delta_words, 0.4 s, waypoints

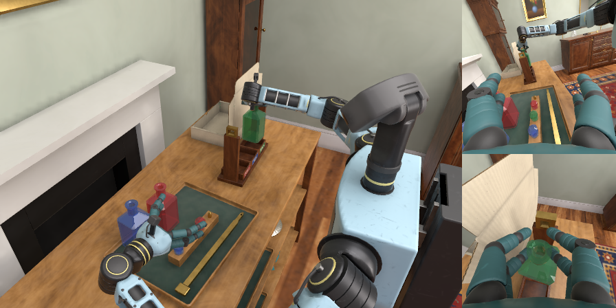R 119 676 1353, 14 54 83, 99 0 -17, 22, tips 19 -19 131, 19 19 131, -19 20 131, -19 -19 131. L -115 662 654, 51 8 85, 83 21 -52, 112, tips 19 66 131, 19 -66 131, -19 -66 131, -19 66 131. Base. Camera 937, 1 58 82, 100 -2 0

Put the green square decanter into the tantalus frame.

R right 4 down 17 away 9 cw 1 close 1t500500500i500500501m500482494r500519492 L near 1 tipaway 0 B500500500
